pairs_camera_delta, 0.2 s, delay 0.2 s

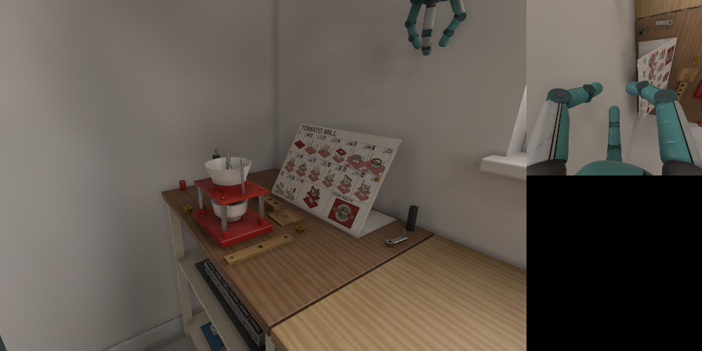R 399 -316 654, 26 75 61, -97 17 20, 41, tips 0 -29 153, 25 14 153, -25 14 152. Base. Camera 420, -1 -95 -32

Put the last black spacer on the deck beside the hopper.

position x=+24 y=+9 z=-26 rotation rx=+0.0 ry=+2.6 rz=+0.9 grip=+1 thumb thumb_x=+0 thumb_y=+0 thumb_z=+0 index index_x=+0 index_y=+0 index_z=+0 middle middle_x=+0 middle_y=+0 middle_z=+0 | base forward=+0 left=+0 turn_left=+0.0
